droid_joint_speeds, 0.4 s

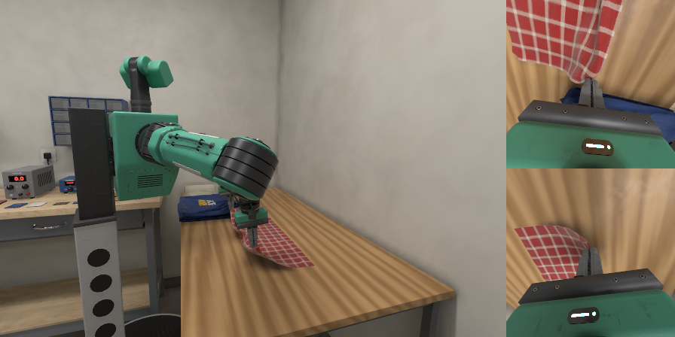R joints 67 84 -97 140 -121 72 -11, 340 -357 86, 10 -2 -100, -95 29 -10, 3. L joints 87 25 -110 116 72 -71 -12, 465 43 87, 10 -2 -99, -95 29 -10, 2. Torso joints 677. Base. Camera -98 -1018 477, 54 83 -15, 84 -55 1

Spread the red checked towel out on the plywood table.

[0.00, 0.00, 0.00, 0.00, 0.00, 0.00, 0.00, 0.98, 0.00, 0.00, 0.00, -0.01, 0.00, 0.00, -0.01, 1.00, 0.000, 0.000, 0.000, 0.000]
